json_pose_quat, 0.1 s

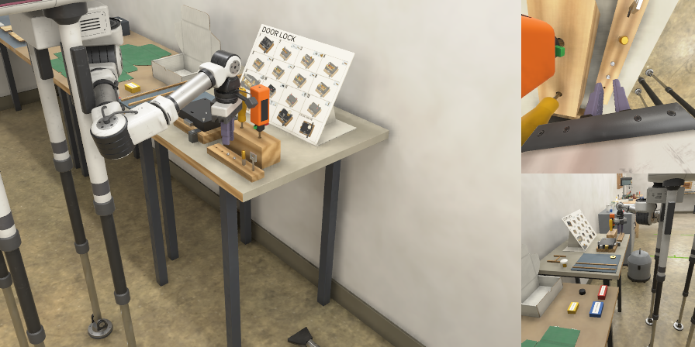R 456 -309 956, 0 1 -100, -86 -51 0, 18. Base. Camera -352 -1497 1691, 53 68 -51, 79 -62 0
{"arm": {"position": [0.456, -0.309, 0.956], "rotation": [0.003, -0.870, 0.493, 0.004], "gripper": 0.018}, "base": [0.000, 0.000, 0.000]}

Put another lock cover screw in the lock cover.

{"arm": {"position": [0.456, -0.309, 0.938], "rotation": [0.000, -0.871, 0.492, 0.004]}}
